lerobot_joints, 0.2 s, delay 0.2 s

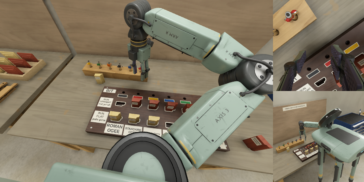R joints 52 107 -69 114 -66 104 104, 618 54 125, -1 -5 -100, -58 -81 5, 52. Torso joints 608. Base. Head 9 52. Camera 231 11 471, 61 9 -78, 15 -99 0
{"j1.pos": 52.0, "j2.pos": 107.2, "j3.pos": -68.6, "j4.pos": 114.5, "j5.pos": -65.6, "j6.pos": 104.1, "j7.pos": 103.7, "grip.pos": 44, "t1.pos": 608.2, "forward.pos": 0.0, "left.pos": 0.0, "turn_left.pos": 0.0, "pan.pos": 8.6, "tilt.pos": 51.6}

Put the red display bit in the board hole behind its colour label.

{"j1.pos": 46.1, "j2.pos": 107.2, "j3.pos": -74.0, "j4.pos": 99.4, "j5.pos": -70.2, "j6.pos": 102.3, "j7.pos": 60.7, "grip.pos": 44, "t1.pos": 608.7, "forward.pos": -0.1, "left.pos": -0.1, "turn_left.pos": 0.0, "pan.pos": 8.6, "tilt.pos": 51.5}
